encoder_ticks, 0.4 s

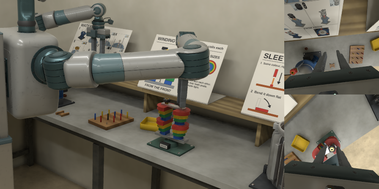R joints 102 48 -95 104 -82 92 -93, 595 -272 208, 0 0 -100, -51 -86 0, 42. L joints 99 58 -83 98 97 -104 -121, 591 393 263, 0 0 -100, 30 -96 0, 42. Torso joints 678. Base. Camera -483 -1404 707, 58 76 -29, 80 -60 5
3203,2591,971,3235,1118,3091,986,42,3178,2707,1105,3167,3153,866,669,42,678,0,0,2048

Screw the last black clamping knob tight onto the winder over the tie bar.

3190,2592,989,3233,1113,3102,665,2,3177,2707,1104,3167,3152,867,669,42,679,0,0,2048
